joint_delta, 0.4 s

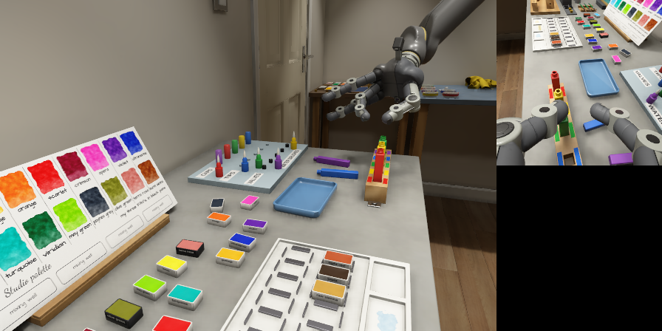R joints 53 63 49 121 -8 56 -54, 396 148 144, -34 80 -50, 92 39 1, 26, tips 0 -25 176, 30 121 160, 0 24 178, -30 122 160. Torso joints 829. Base. Camera -135 738 302, 84 -42 -34, -46 -89 -4

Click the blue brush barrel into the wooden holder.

R398301492643656167750501t500499500i500503498m500500500r500503497 B500500500
